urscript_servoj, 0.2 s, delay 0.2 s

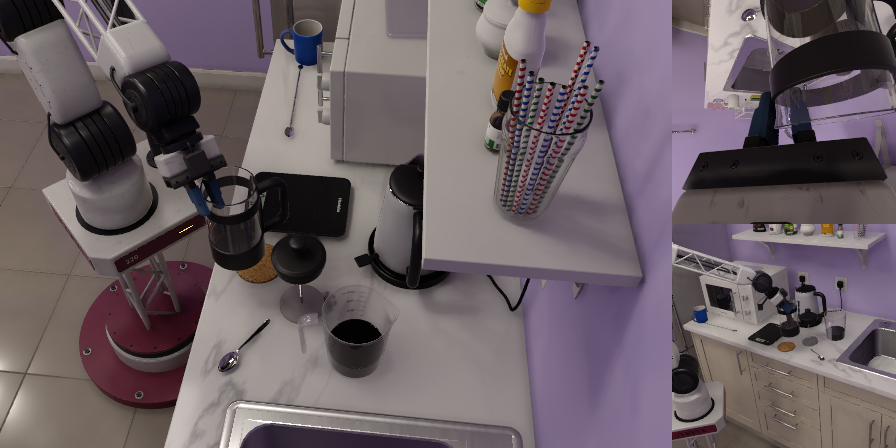R joints -3 -23 16 124 -9 26 14, 583 16 270, 60 -4 -80, 6 100 0, 16. Camera 1269 -273 1081, -49 40 -77, 63 78 0
servoj([-0.0533, -0.4026, 0.2815, 2.1706, -0.1642, 0.4586, 0.2373])
rq_move(211)

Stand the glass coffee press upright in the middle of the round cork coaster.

servoj([-0.1569, -0.4148, 0.3672, 2.2225, -0.3704, 0.3711, 0.5287])
rq_move(254)
